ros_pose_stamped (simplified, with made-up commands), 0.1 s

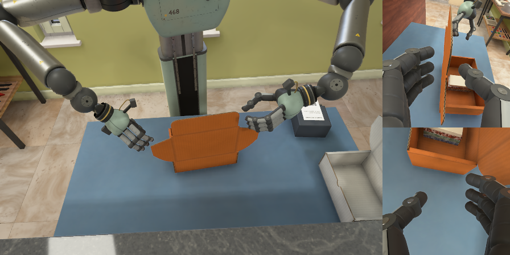R 386 -249 146, 16 59 -79, 96 9 26, 55, tips 0 -37 145, 23 35 147, 0 35 147, -23 35 147. L 507 82 285, -11 -94 -31, -99 9 7, 34, tips 0 27 145, 23 -25 147, 0 -25 146, -23 -25 147. Base. Camera 977 -178 858, -63 11 -77, 24 97 -6
right_pose: {position: {x: 0.3862, y: -0.2492, z: 0.1465}, orientation: {x: -0.608, y: -0.726, z: -0.292, w: 0.137}}
right_gripper: {position: 0.0545}
right_thumb: {thumb_x: 0.0000, thumb_y: -0.0369, thumb_z: 0.1447}
right_index: {index_x: 0.0230, index_y: 0.0352, index_z: 0.1469}
right_middle: {middle_x: 0.0000, middle_y: 0.0353, middle_z: 0.1467}
right_ring: {ring_x: -0.0230, ring_y: 0.0354, ring_z: 0.1467}
left_pose: {position: {x: 0.5074, y: 0.0816, z: 0.2850}, orientation: {x: 0.560, y: -0.585, z: 0.374, w: 0.452}}
left_gripper: {position: 0.0345}
left_thumb: {thumb_x: 0.0000, thumb_y: 0.0270, thumb_z: 0.1447}
left_index: {index_x: 0.0230, index_y: -0.0251, index_z: 0.1469}
left_middle: {middle_x: 0.0000, middle_y: -0.0252, middle_z: 0.1463}
left_ring: {ring_x: -0.0230, ring_y: -0.0251, ring_z: 0.1466}
base: {forward: 0.0000, left: 0.0000, turn_left: 0.000}

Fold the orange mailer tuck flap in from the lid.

right_pose: {position: {x: 0.4188, y: -0.2673, z: 0.1608}, orientation: {x: -0.690, y: -0.606, z: -0.329, w: 0.218}}
right_gripper: {position: 0.0540}
right_thumb: {thumb_x: 0.0000, thumb_y: -0.0370, thumb_z: 0.1446}
right_index: {index_x: 0.0230, index_y: 0.0345, index_z: 0.1469}
right_middle: {middle_x: 0.0000, middle_y: 0.0349, middle_z: 0.1466}
right_ring: {ring_x: -0.0230, ring_y: 0.0350, ring_z: 0.1467}
left_pose: {position: {x: 0.5081, y: 0.0818, z: 0.2846}, orientation: {x: 0.560, y: -0.585, z: 0.374, w: 0.452}}
left_gripper: {position: 0.0342}
left_thumb: {thumb_x: 0.0000, thumb_y: 0.0269, thumb_z: 0.1448}
left_index: {index_x: 0.0230, index_y: -0.0250, index_z: 0.1472}
left_middle: {middle_x: 0.0000, middle_y: -0.0253, middle_z: 0.1462}
left_ring: {ring_x: -0.0230, ring_y: -0.0252, ring_z: 0.1466}
base: {forward: 0.0001, left: -0.0001, turn_left: 0.000}
